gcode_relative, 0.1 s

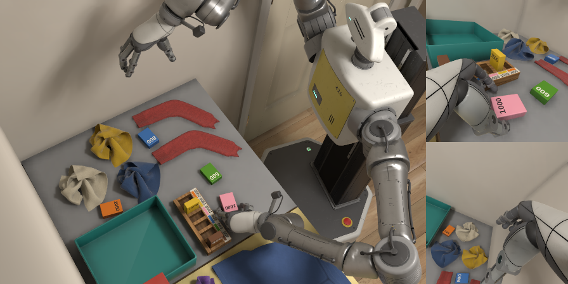R 677 -80 484, 0 0 -100, 100 0 0, 104, tips 9 -10 133, 25 112 135, 7 113 135, -11 113 131. L 512 184 29, -4 -69 -72, -100 6 0, 40, tips 12 -12 134, 17 -90 136, 7 -47 80, -11 -43 71. Base. Camera 873 760 1504, -22 -47 -85, -94 34 6

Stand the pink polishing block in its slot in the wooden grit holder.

T2 G91 G1 X0.2 Y0.0 Z-2.4 A0.0 B0.0 C0.0 S40.1
